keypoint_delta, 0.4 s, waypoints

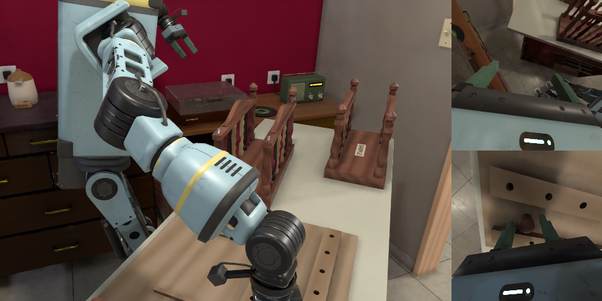R 77 549 430, 0 100 0, -6 0 100, 50. L -150 289 1589, 61 76 -20, -31 0 -95, 110. Base. Camera 585, 1 42 91, 100 -2 0

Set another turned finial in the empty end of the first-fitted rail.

R500500500498500550503500450 L500500500 B500500500
